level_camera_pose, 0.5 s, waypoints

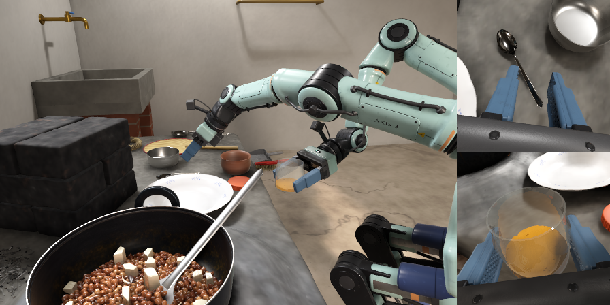R 145 330 704, -84 31 -44, -46 0 89, 72. L -125 323 882, -62 77 16, 26 0 97, 36. Camera 395, 0 34 94, 100 1 0
R536582426416531456454500589072 L469581471438577516526500597036

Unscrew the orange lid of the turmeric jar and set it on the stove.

R536582426416531456454500589063 L466590471440578520531500595039
